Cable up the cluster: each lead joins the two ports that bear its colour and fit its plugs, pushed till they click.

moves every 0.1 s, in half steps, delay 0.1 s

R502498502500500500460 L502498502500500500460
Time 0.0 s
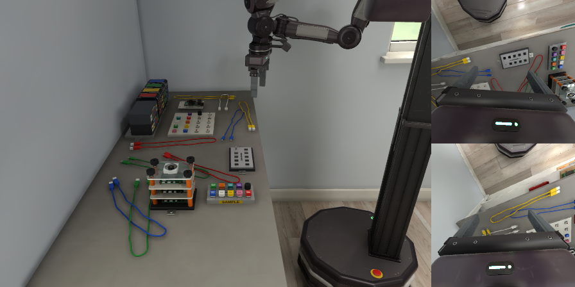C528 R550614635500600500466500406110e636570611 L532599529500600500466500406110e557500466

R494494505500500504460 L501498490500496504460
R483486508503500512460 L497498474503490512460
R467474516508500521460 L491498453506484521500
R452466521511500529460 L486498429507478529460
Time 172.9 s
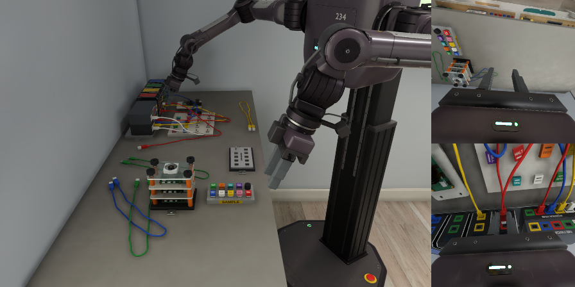C528 R438643619460592502497500400012e530542630 L523601396462593499500499400040e623538392

R504496496
hold
hold
R502498500
hold
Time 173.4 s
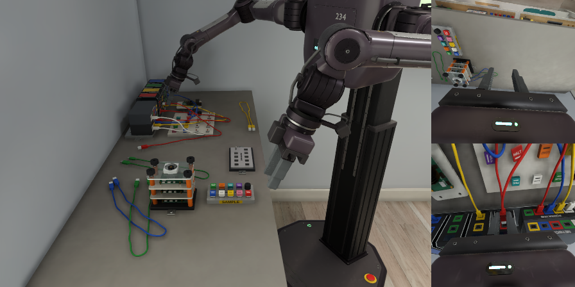C528 R438642618460592502497500400012e530542630 L523601396462593499500499400040e623538392

R500498500
R496496498
R492496499
R490498499
R490498499
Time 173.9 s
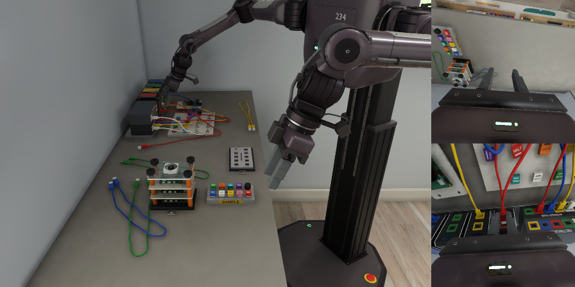C528 R436642618460592502497500400012e529542629 L523601396462593499500499400040e623538392

R492498499
R492496501
R492496499
R488496499
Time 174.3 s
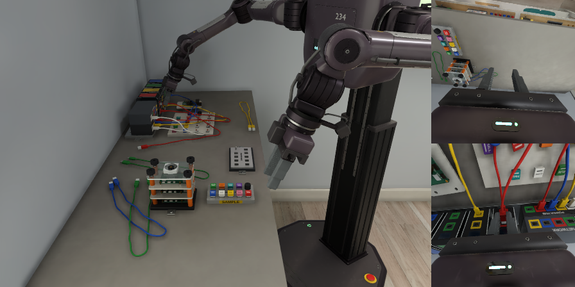C528 R434642618461592501497500400012e527542628 L523601395462593499500499400040e623538392

R486498502
R486498502
R486498502
R482498502
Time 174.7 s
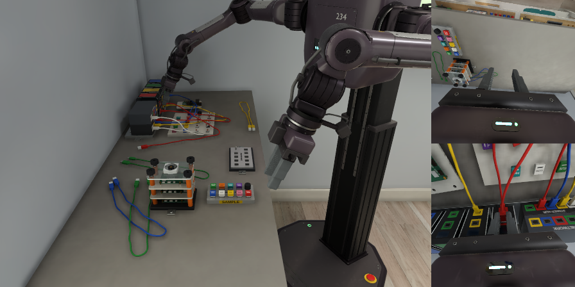C528 R432642618461592501497500400012e525543626 L523601395462593499500499400040e623538392

R478498502
R474498503
R472498503
R470498503
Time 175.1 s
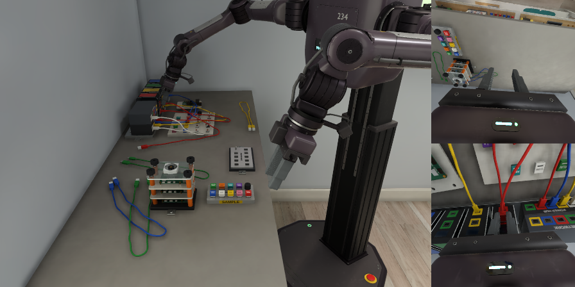C528 R432642618462593501497500400012e523543625 L524601395462593499500499400040e623538392

R468498501
R498504502500500500500
hold
hold
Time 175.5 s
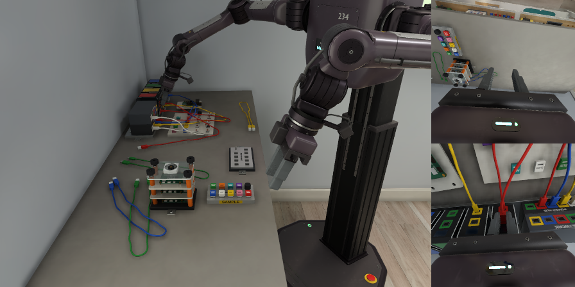C528 R431642618463593501497500400012e523543625 L523601395462593499500499400040e622538392

hold
hold
hold
hold
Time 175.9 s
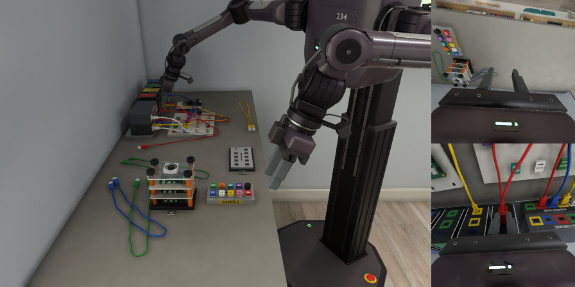C528 R431642618463593501497500400012e523543625 L523601395462593499500499400040e623538392

R500504500
R504504502
R506504501
hold
hold
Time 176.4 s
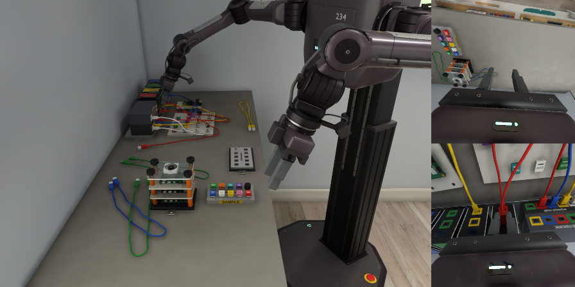C528 R431642618462593501497500400012e524543626 L523601395462593499500499400040e623538392

R502498500500500500500
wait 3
R502498502500500500510
R502498502500500500505
hold
hold
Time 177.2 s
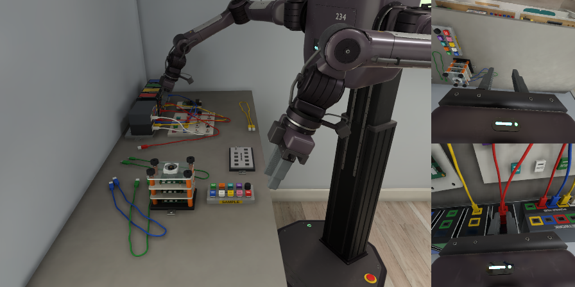C528 R431642618462593501497500400018e524543626 L523601395462593499500499400040e623538392

R508492499
R518474498500500498500
R523452489500498498507
R519428468500494500500
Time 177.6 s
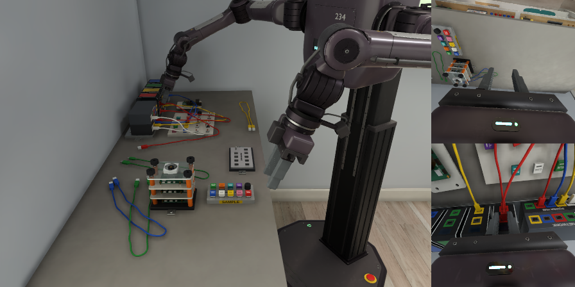C528 R433639618463593501497500400017e526542627 L523601396462593499500499400040e623538392

R510424443500490502500
R496442412500486502500
R488464391500484500500
R485482383500482500500
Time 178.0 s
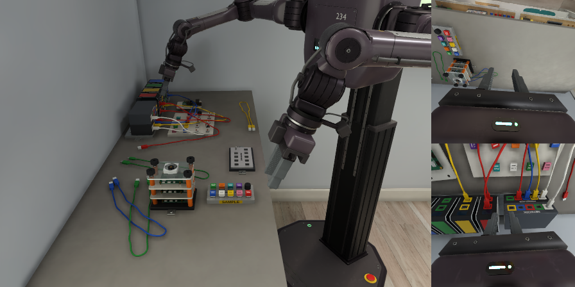C528 R434625603462592498506500400024e529541629 L523601396462593499500499400040e623538392

R487492383500482502500
R489496382500482502500
R489502384498484502500e444492446
R489512384498484500500e445492438
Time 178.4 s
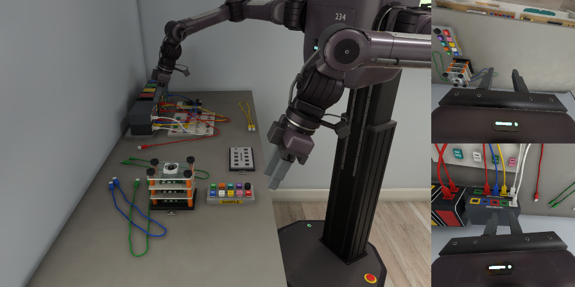C528 R430624577462592493519500402024e519540622 L523601395462593499500499400040e623538392

R488526389498484502500e445500436
R489548399500486502500
R491568416500490502500
R495582438498492502500
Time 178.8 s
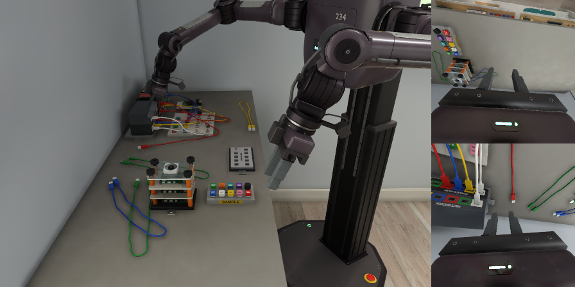C528 R427633553463592488530500405024e508540609 L523601395462593499500499400040e623538392

R500580462
R502562484500498500500
R502540498
R502516502
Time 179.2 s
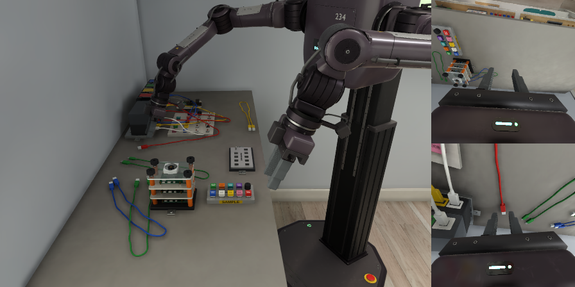C528 R426649546463592487533500406024e503548598 L523601395462593499500499400040e623538392

R502502502
hold
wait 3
R500498502
hold
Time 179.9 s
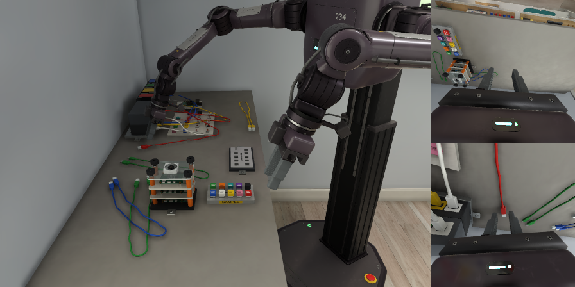C528 R426650546463592487533500406024e503548598 L523601395462593499500499400040e623538392

hold
R494516497498498502500
R485534494498496502500
R483542494500496502500
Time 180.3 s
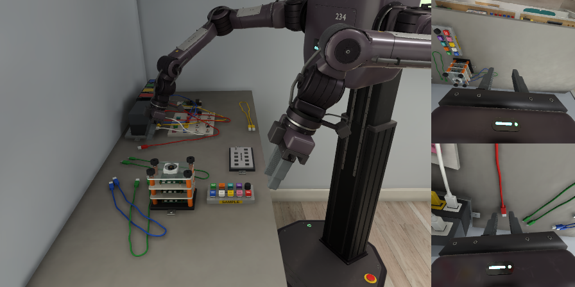C528 R425651546462591486533500406024e502549597 L523601395462593499500499400040e623538392

R485538492e490520459
R493524495
R498510500
hold
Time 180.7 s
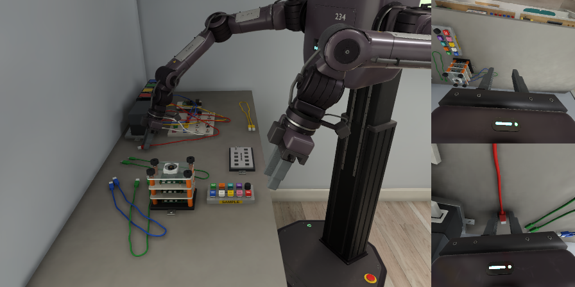C528 R422660544462591486535500406024e500553590 L523601395462593499500499400040e623538392

R502502504500500500476
hold
hold
hold
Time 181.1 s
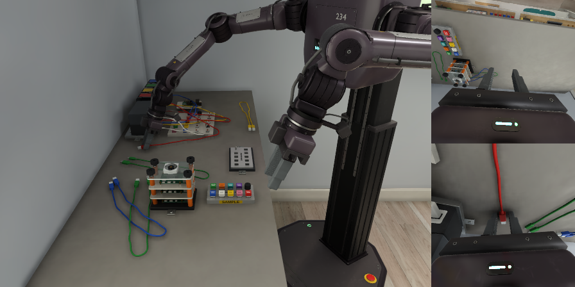C528 R422660544461591485535500406024e500554590 L523601395462593499500499400040e623538392

hold
hold
hold
hold
R506482499
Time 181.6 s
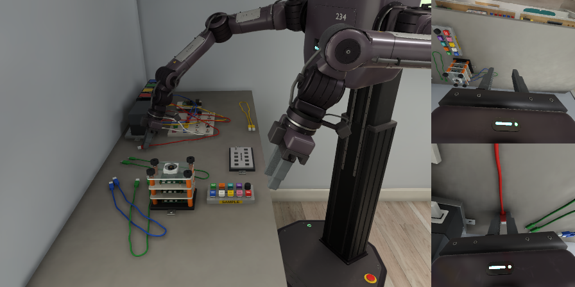C528 R422660544461591486535500406012e500554590 L523601395462593499500499400040e623538392

R510460497500498500500
R527438491500494502500
R552424480498488502500
R569418472498484502500
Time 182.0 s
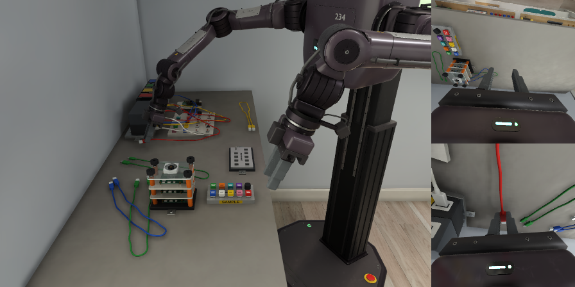C528 R426650543461591484538500408012e502550595 L523601395462593499500499400040e623538392

R579418469498482502500e521462546
R583420467498480502500
R583424465498480502500
R581422467498480502500
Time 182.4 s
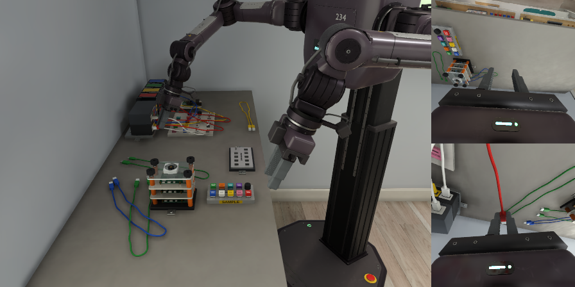C528 R443632536462590478551500414012e508541608 L523601395462593499500499400040e623538392

R580418473496480502500
R577412488494482505500
R571406502493482509500
R559402522491484511500
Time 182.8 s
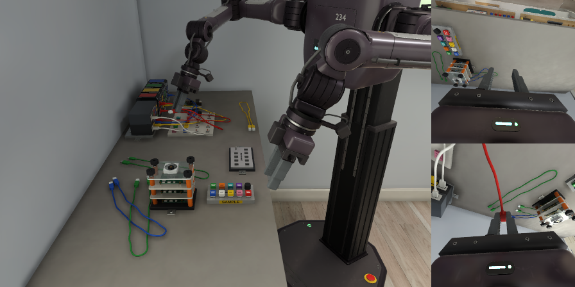C528 R460614531462587469562500422012e515538618 L523601395462593500500499400040e623538392

R548402539489488511500
R538404554485490514500
R529406565484490516500
R524408572486494516500e605540545
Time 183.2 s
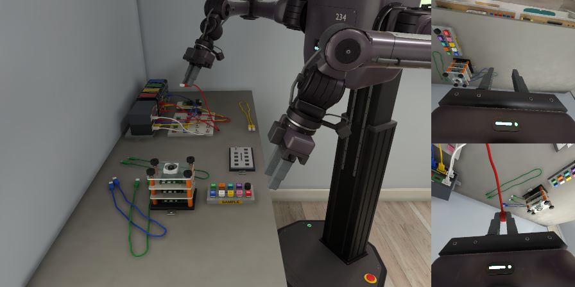C528 R470590542456578456570500429012e540543636 L523601395462593499500499400040e623538392

R520412574485496514500e600548531
R515424585485504514500e596550518
R511440597487514511500e591548508
R503462606491526509500
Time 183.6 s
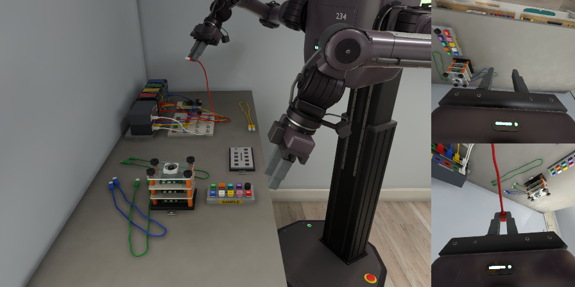C528 R473575558448569450569500427012e558551640 L523601395462593499500499400040e623538392

R498484613497536506500
R490508614500544502500e562522495
R484530610502550498500e546514495
R474550595503550494500e520498500
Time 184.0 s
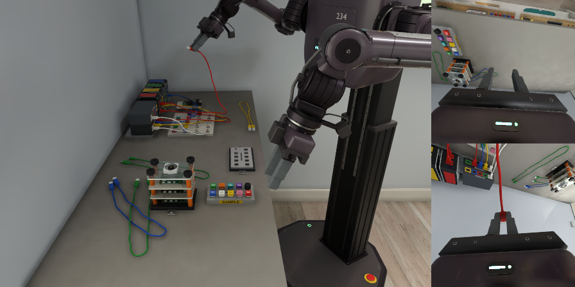C528 R472573583433566466545500411012e575559640 L523601395462593499500499400040e623538392

R466568578503548488500e490484505
R457586549504542483500e455472509
R452598517504532479500e427466510
R450600487504520477500e402460505
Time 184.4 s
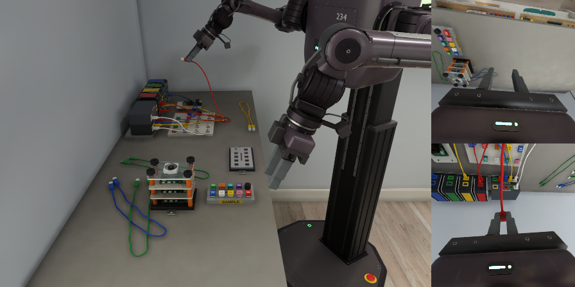C528 R464590597433574490514499401012e575556640 L523601395462593499500499400040e623538392

R451600471503514475500e385456496
R452600465503510475500e377460483
R454598463502510478500
R452598463500510478500
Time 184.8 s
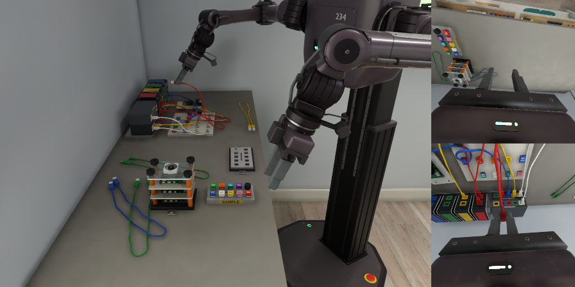C528 R451615591449586499501500400012e545546637 L523601395462593499500499400040e623538392

R452598465500508480500
R451592475500504486500
R454580485499502492500
R465558494
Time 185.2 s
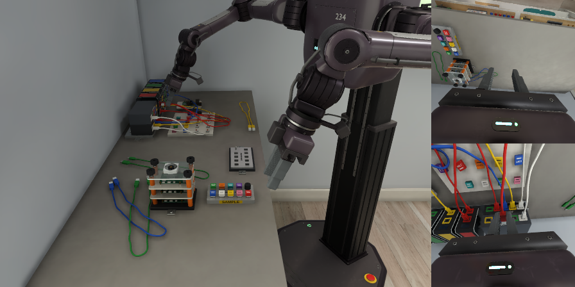C528 R441633586459591502497500400012e527541628 L523601395462593499500499400040e623538392

R478538498
R492518499
R500504498
hold
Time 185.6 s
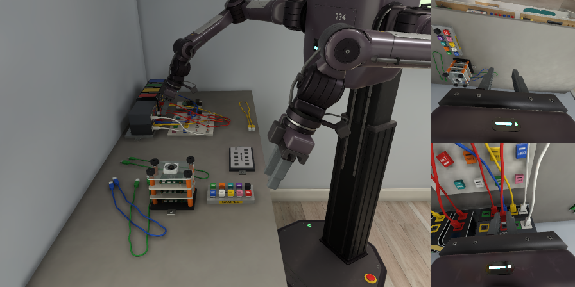C528 R436641586459591501497500400012e520541623 L523601396462593499500499400040e623538392

hold
hold
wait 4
R500496498
R496494498
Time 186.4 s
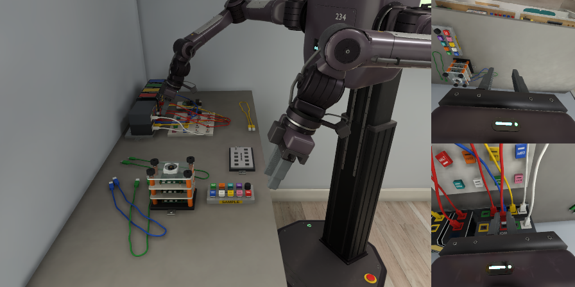C528 R436641586459591501497500400012e520541622 L523601395462593499500499400040e623538392

R494492499502502500500
R492494501
R492496501
R492498501
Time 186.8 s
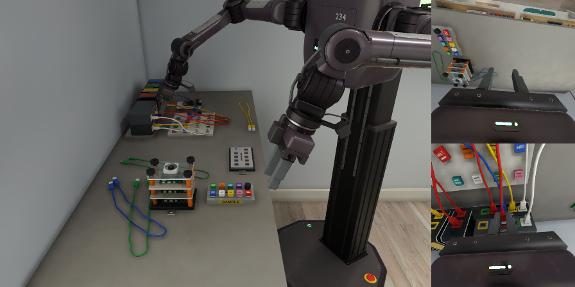C528 R434640585459591502496501400012e518541621 L523601395462593499500499400040e623538392

R490498501
R492498499
R492498499
R488498499
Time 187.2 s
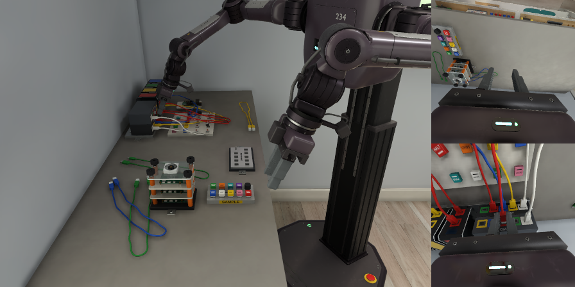C528 R432640585460591502496501400012e517541620 L523601395462593499500499400040e623538392

R486498500
R484498500
R482498502
R478498502e486496485
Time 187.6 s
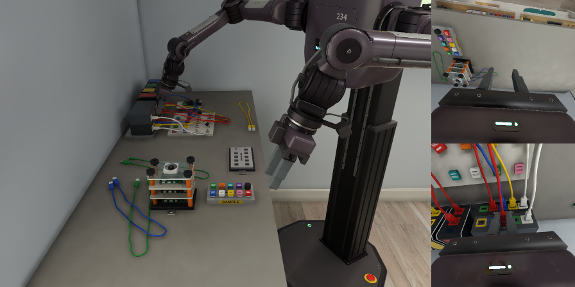C528 R431640586461592502496501400012e516541618 L524601395462593499500499400040e623538392

R476498501e484494486
R474498501
R472498501499500506500
R468498501
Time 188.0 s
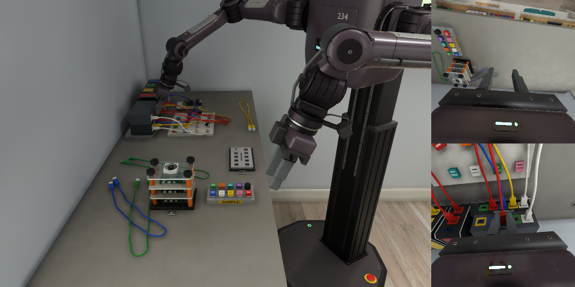C528 R430640586461592502497501400012e514540616 L524601395462592500500499400040e623538392

R462498502
R496504502500500500500
hold
hold
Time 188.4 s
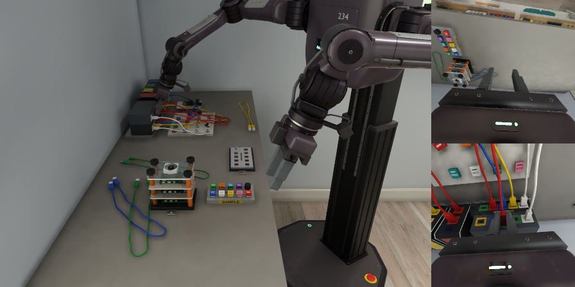C528 R430640586462593502497501400012e514540616 L523601395462593499500499400040e623538392

hold
hold
hold
R498504500
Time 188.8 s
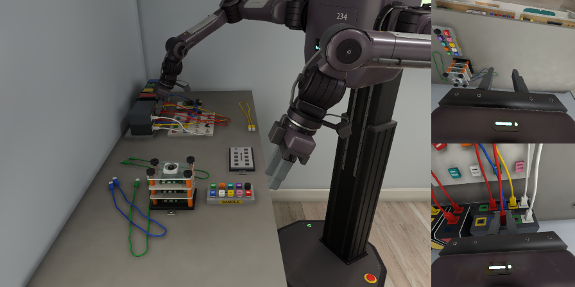C528 R430640586462592502497501400012e514540616 L523601395462593499500499400040e623538392

R504504502
hold
hold
hold
